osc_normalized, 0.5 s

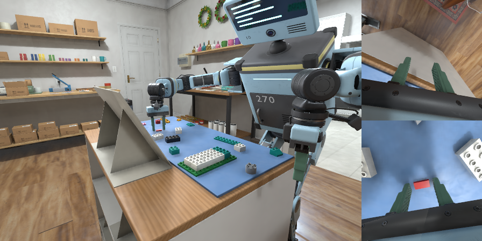R 529 -417 24, -1 0 -100, 94 -33 -1, 45. L 538 272 68, 1 0 -100, 97 23 1, 45. Base. Camera 1013 414 304, -59 -77 -24, -79 61 -2

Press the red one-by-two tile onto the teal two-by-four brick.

[0.001, 0.000, -0.007, 0.000, 0.000, 0.000, 0.48, 0.000, 0.000, 0.000, 0.000, 0.000, 0.000, 0.17, 0.000, 0.000, 0.000]
